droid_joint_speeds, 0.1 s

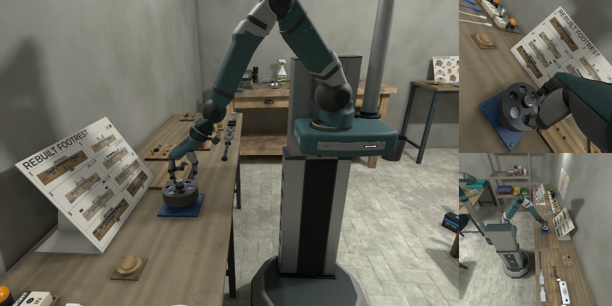R joints 74 30 122 -9 0, 213 -492 103, 0 0 -100, 27 -96 0, 25, tips 15 21 124, 15 77 126, 7 44 74. Torso joints 699. Base. Camera 966 -264 508, -92 -9 -39, -8 100 -4

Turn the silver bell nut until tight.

[0.02, -0.05, 0.09, -0.04, -0.01, 0.77, 0.000, 0.000, 0.000, -0.002, -0.009, 0.000, 0.000, 0.000, 0.000, 0.000, 0.000, 0.000, 0.00]
